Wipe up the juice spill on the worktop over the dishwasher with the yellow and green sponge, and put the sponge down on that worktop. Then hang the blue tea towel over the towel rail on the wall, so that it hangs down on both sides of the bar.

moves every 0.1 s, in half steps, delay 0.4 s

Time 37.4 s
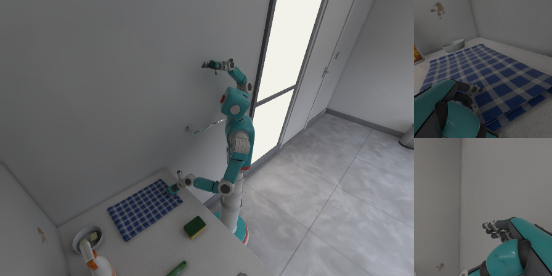C535 R506565503468530410417445512064t510492581i514569582m503570583r492570580l481569568e565605546 L450718427454578542573506568047t510508581i510431582m504471549r493474543l486474540e531688411

L502504498
L502506498
L502506500
L502506500
L502506500t498499500
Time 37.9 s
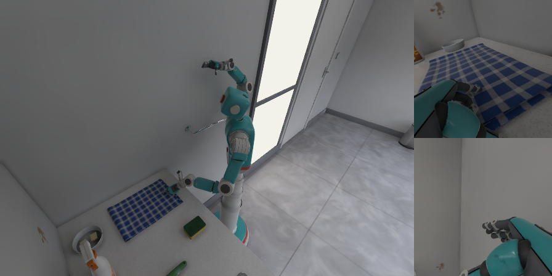C535 R506565503468530410417445512064t510492581i514569582m503570583r492570580l481569568e565605546 L450718427454578542573506568047t510508581i510431582m504471549r493474543l486474540e531688412

hold
Lt496498500i499500500
Lt495498501
hold
Lt494497501
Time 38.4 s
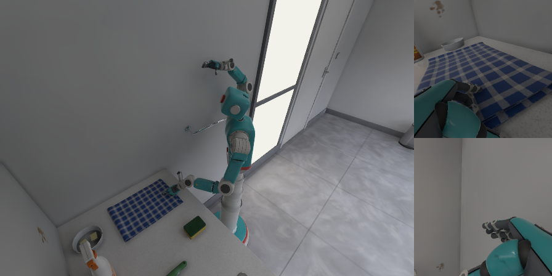C535 R506565503468530410417445512064t510492581i514569582m503570583r492570580l481569568e565605546 L450719427454578542573506568048t513509581i511430582m504471549r493474543l486474540e531688412

Lt493497500
Lt495492501i499505501
Lt496492501
Lt497490501
Lt497489502i499508501
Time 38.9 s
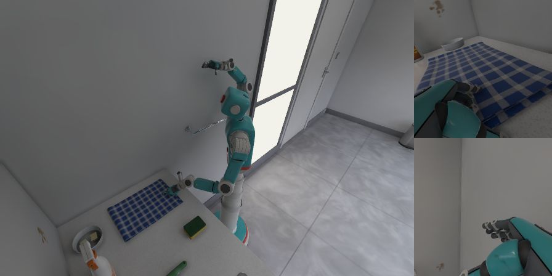C535 R506565503468530410417445512064t510492581i514569582m503570583r492570580l481569568e565605546 L450719427454578542573506568048t513509581i511430582m504471549r493474543l486474540e531688412

Lt497489502
Li499508500
Lt496492501i499507500
Li499507501
Li500508501
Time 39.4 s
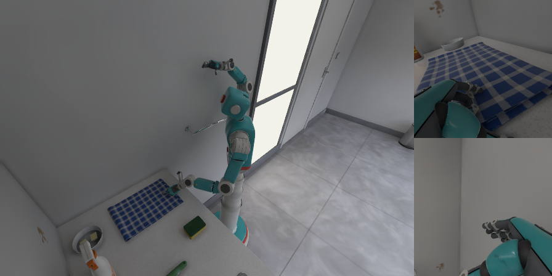C535 R506565503468530410417445512064t510492581i514569582m503570583r492570580l481569568e565605546 L450719427454578542573506568046t513507581i510432582m504471549r493474543l486474540e531688412

Lt496498501
Li500506500
Lt496499500i499505500
Li499505500
Lt496500500i499506500
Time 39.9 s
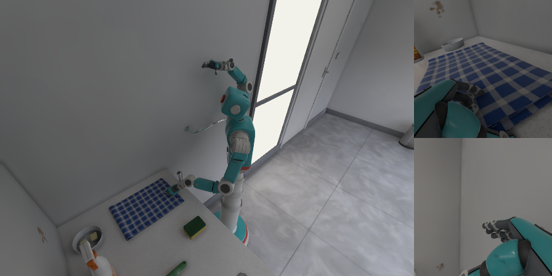C535 R506565503468530410417445512064t510492581i514569582m503570583r492570580l481569568e565605546 L450719427454578542573506568038t514503582i510438583m504471549r493474543l486474540e531688412

L504506500
hold
Li499506500
Lt495500500
Li499503500
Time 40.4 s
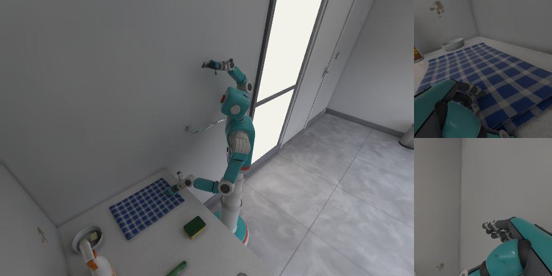C535 R506565503468530410417445512064t510492581i514569582m503570583r492570580l481569568e565605546 L450719427454578542573506568037t514503582i511441583m504471549r493474543l486474540e531688412

Lt495491501i499509500m500500499l500500499
Lt496482500i500518498m500500498r500500498l500500498
L502506500t497475499i501524496
Lt497476498i501522495m500500498
Lt497480495i501517494m500500498r500500498l501500498
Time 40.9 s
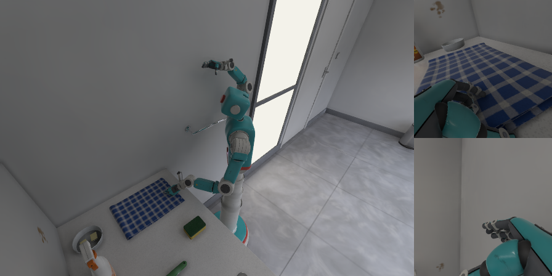C535 R506565503468530410417445512064t510492581i514569582m503570583r492570580l481569568e565605546 L450719427454578542573506568036t515503582i511442583m504471549r493474543l486474540e531688412

Lt497481493i502515494m500500498
Lt497482493i502513495m500500498r500500498
Lm500500498r500500498l500500498
Li503513495m500500498
Lt500485495i503514495m500500498r500500498
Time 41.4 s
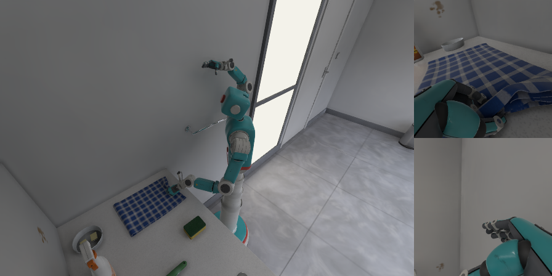C535 R506565504468530410417445512064t510492581i514569582m503570583r492570580l481569568e565605546 L450719427454578542573506568009t516485583i512462580m504471547r493474542l486474538e531688412

Lt500484494i503514494m500500498r500499499
Li503515494l500499499
Lt500483494i503515493r500499499
Lm500499499
Lt500482493i503515492r500499499
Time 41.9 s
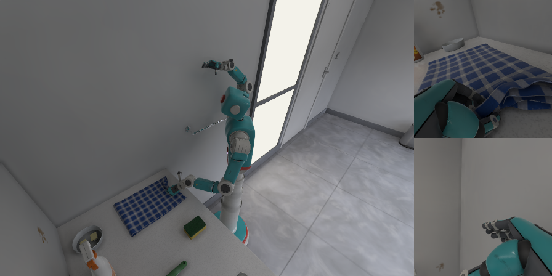C535 R506565503468530410417445512064t510492581i514569582m503570583r492570580l481569568e565605546 L450719427454578542573506568002t512480581i511465580m504471544r494474539l486474535e531688412

Ll500499499
hold
R504496498 L502504500
R504490498e496492502 L502496500e503496514
R504478498e490484508 L502484500t501482493e505486522
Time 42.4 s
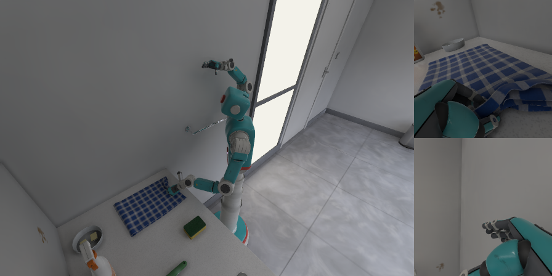C535 R506565503468530410417445512064t510492581i514569582m503570583r492570580l481569568e565605546 L450719427454578542573506568003t512481581i511466581m504470542r494473537l486473534e531688412

R504464498e489472511 L504468502t501482493e505472524
R506454500e486462509 L504454500t500487496i502510496e505464520
R506444500e484454505 L504444500t500493499i501505499e503462518
R504450498e488456503 L502448500e501462514
R502456496e492460504 L502456498t500491498i501506498m500501500l500500501e499462512
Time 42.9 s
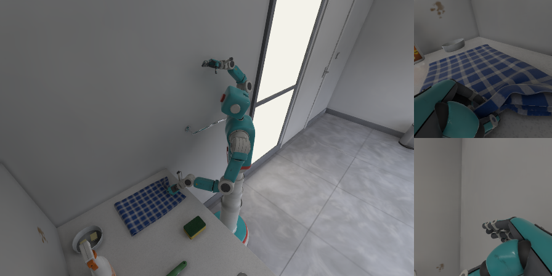C535 R506564503468530410417445512064t510492581i514569582m503570583r492570580l481569568e564603547 L450718427454578542573506568002t511480581i512467580m504470542r494472537l486472533e532687414

R502460498e494460504 L502458498i501507497e499460512
R502458498e494460504 L502458500e499458512
R504458498e494458504 L502456498e499458510
R504458498e494460504 L504456498e499458510
R502458498e494460504 L504458498e499458510
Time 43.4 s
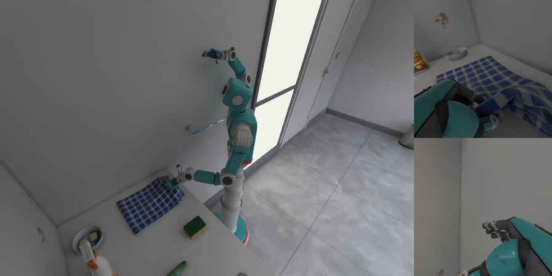C535 R507550503468530410417445512064t510492581i514569582m503570583r492570580l481569568e562592548 L450705427454578542573506568002t511480582i512467582m504470542r494472537l486472533e533677418

R502456498e494458502 L502458500e499458510
R502456498e494458502 L502456500e499458512
R504456498e494458502 L502456498e499458512
R504460498e496460504 L502458498e499458512
R504462498e496462504 L502462498e497458512
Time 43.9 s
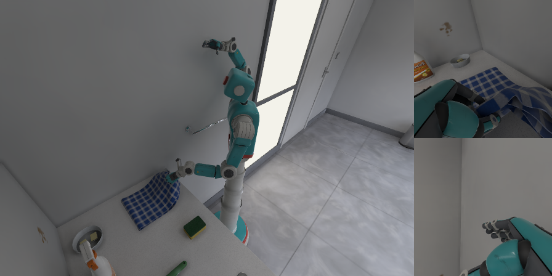C535 R506540503468530410417445512064t510492581i514569582m503570583r492570580l481569568e560581549 L450695427454578542573506568002t511480582i512467582m504470542r494472537l485472534e533666421

R502468498e496466508 L502468500e497458514
R502480498e494478508 L502480498e497470514
hold
hold
hold
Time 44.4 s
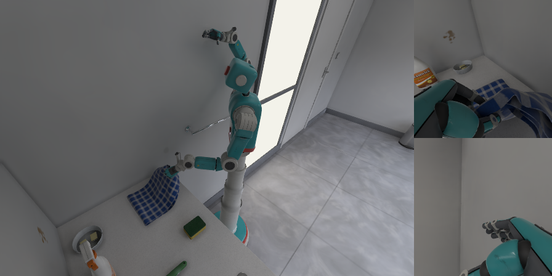C535 R506529503468530410417445512064t510492581i514569582m503570583r492570580l481569568e560570550 L450683427454578542573506568002t511480582i512467582m504470542r494472537l485472534e533655424

hold
hold
hold
hold
L506480506500506502500
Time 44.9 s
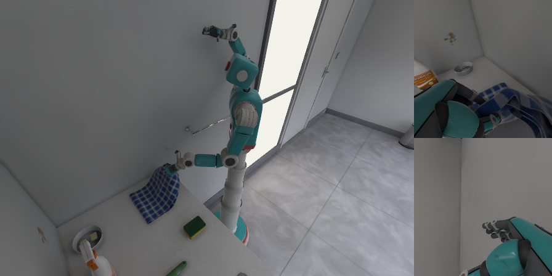C535 R506525503468530410417445512064t510492581i514569582m503570583r492570580l481569568e559568551 L450680427454578542573506568002t511480582i512467582m504470542r494472537l485472534e533652426

L513460511502514506500e512498465
L517440517503524510500e515494445
R504498496 L521426525505530512500e513492445
L525414529505534514500t500489497i501508497
L526408533505536516500t500487496i501510496
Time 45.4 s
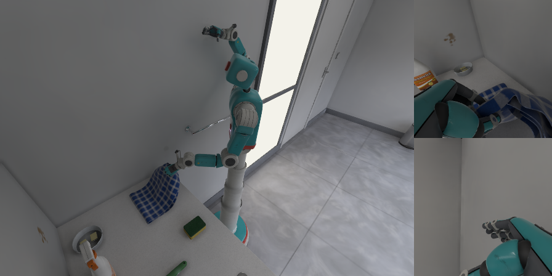C535 R506525503468530410417445512064t510492581i514569582m503570583r492570580l481569568e559568551 L450679428455578543574506567002t511480582i512467582m504470542r494472537l485472534e533652426

L526404533505536516500t500485495i502512494e493478450
L528400533505534514500t501482493i502515492m500500499e486474451
L528398533505532512500t501480492i500516491
L528398533505532512500t501478491i502518490l500500499
L528398533505532514500
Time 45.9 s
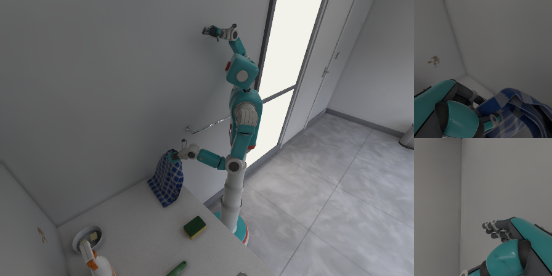C535 R506525503468530410417445512064t510492581i514569582m503570583r492570580l481569568e559568551 L455661434459573555587513548002t511480582i511467582m504470542r494472537l485472534e537649412

L530400533505530514500
L532402534505530514500t502477490i504518489
L532402538505530514500
L536408544505532512500t501476490
L543414550505534512500
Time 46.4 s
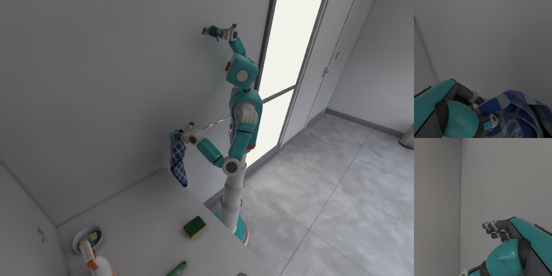C535 R506525503468530410417445512064t510492581i514569582m503570583r492570580l481569568e559568551 L462632445471565570596523518001t511481582i512469582m504470542r494472537l485472533e531643402

L549420558505534514500
L551428564505534516500
L556436569505534514500
L560444573505534514500
L562450575505534514500
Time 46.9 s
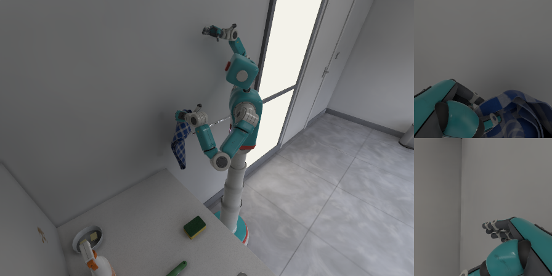C535 R506525503468530410417445512064t510492581i514569582m503570583r492570580l481569568e559568551 L470610455483560578594533494001t512481582i511469582m504470541r494472537l485472533e517634402

L562454575505534514500
L558458579505532514500
L554460585505532512500e467464566
L547466592505530512500e471454554
L537474596505526512500e476446545
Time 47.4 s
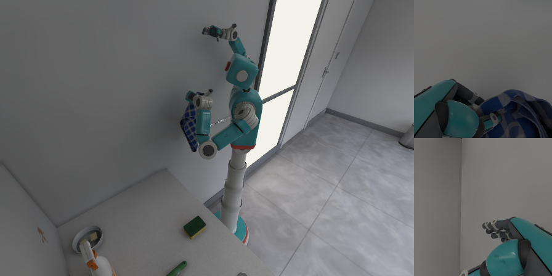C535 R506525503468530410417445512064t510492581i514569582m503570583r492570580l481569568e559568551 L486591475503556583581547465001t512481582i511469582m504470541r494472537l485472533e504626412

L523484599504522510500e482444545
L511490604504518508500e489444551
L503496606502516506500e495452560
L501506600504516508500e501458558
L502536574511512515500e501482528
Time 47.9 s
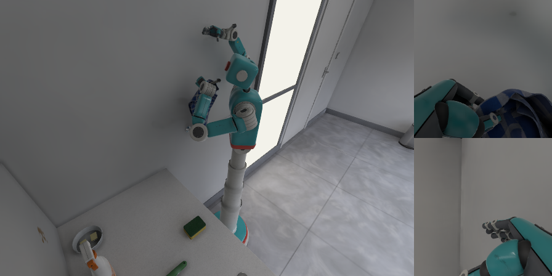C535 R506525504468529410417445512064t510492581i514569582m503570583r492570580l481569568e559568551 L499582497519555582565556448001t512481582i511469582m504470541r494472537l485472533e495614428

L500566544517510523500e502516506
L501588516519510527500i504519489e506552492
L504596500519510527500e513576489
L506600494519508529500t499482493i503513493e521582489
L506600496521508529500t498487496i502509496
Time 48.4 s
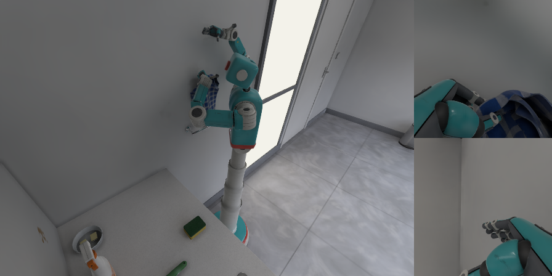C535 R506525504468529410417445512064t510492581i514569582m503570583r492570580l481569568e559568551 L501584526527553580549564441001t513481582i511469582m504470541r494472537l485472533e494603441

L504600496521508529500t498486496
L504600496519508529500l501500501
L504598496519508529500
L504592496519508527500m500500501
L504574494517506521500t497486496
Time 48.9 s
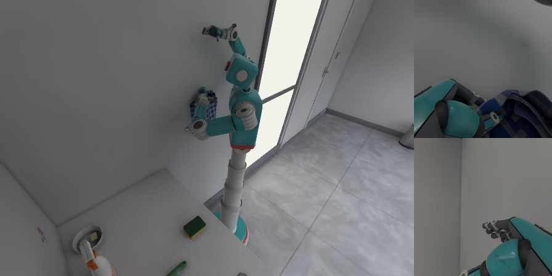C535 R506525503468530410417445512064t510492581i514569582m503570583r492570580l481569568e559568551 L501607529522545586528582450002t514481583i511469582m504470541r494472537l485472533e498621438

L506552496513504515500
L504528496506502510500
hold
hold
hold
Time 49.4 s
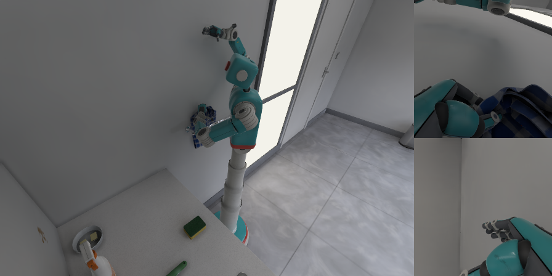C535 R506525503468530410417445512064t510492581i514569582m503570583r492570580l481569568e559568551 L501634528518533593501594466001t514480583i511467583m504470542r494472537l486472534e505632440

hold
hold
L504496496
hold
hold
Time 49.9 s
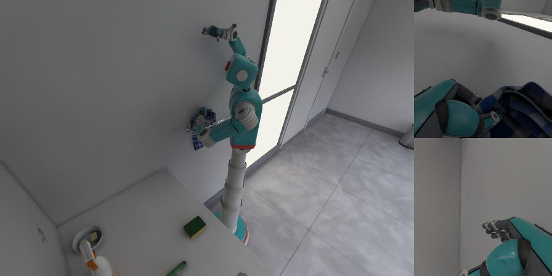C535 R506525503468530410417445512064t510492581i514569582m503570583r492570580l481569568e559568551 L501638528518532593496595469001t514480583i511467583m504470542r494472537l486472534e506633441

hold
hold
hold
hold
hold
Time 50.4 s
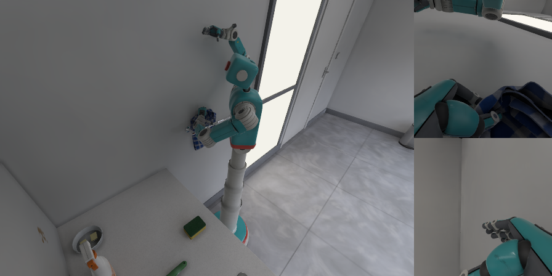C535 R506525503468530410417445512064t510492581i514569582m503570583r492570580l481569568e559568551 L501638528517532593496595469001t514480583i511467583m504470542r494472537l486472534e506633441

L517508483
L532520466498498498500
L542530454498496498500
L547536448498494498500
L551542447498494498500t497484495i502513494
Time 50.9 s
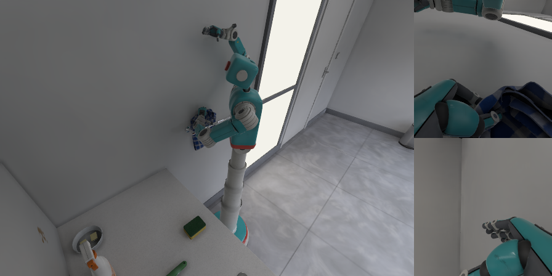C535 R506525503468530410417445512064t510492581i514569582m503570583r492570580l481569568e559568551 L501638528517532593496595469001t514480583i511467583m504470542r494472537l486472534e506633441

L548548450498494498500t498482493i503515492m500500499
L538556460496494498500t498480492i504517491
L527562473496492498500t498479491i503519489
L515568485496492498500t497485495i502513494l500500499
L508570494496490498500t497488496i502511495
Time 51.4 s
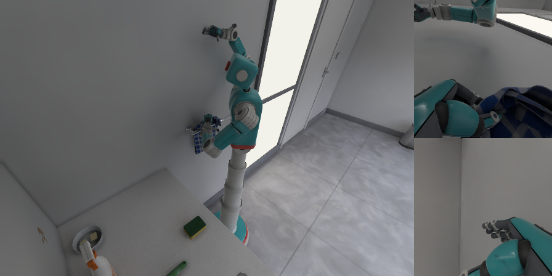C535 R506525503468530410417445512064t510492581i514569582m503570583r492570580l481569568e559568551 L512646517514533593500594467001t514480583i511467583m504470542r494472537l486472534e513641429

L504566498496490498500
L502562498496492498500
L500558500496492498500t498487496l500500501
L498554502496492498500m500500501
L498548502496494498500
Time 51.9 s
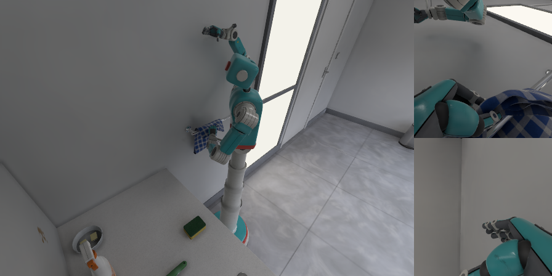C535 R506525503468530410417445512064t510492581i514569582m503570583r492570580l481569568e559568551 L517663511508536593504593464001t513479583i512467583m504470541r494472537l486472533e522647426

L498542502498496498500
L500526500
hold
hold
hold
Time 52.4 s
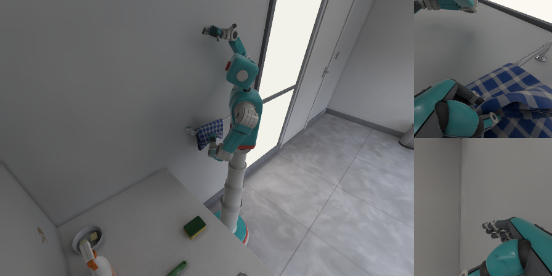C535 R506525503468530410417445512064t510492581i514569582m503570583r492570580l481569568e559568551 L517678512502539592508592461001t512480583i512467583m504470542r494472537l486472534e527650435

hold
L502498498500498500500
hold
hold
hold
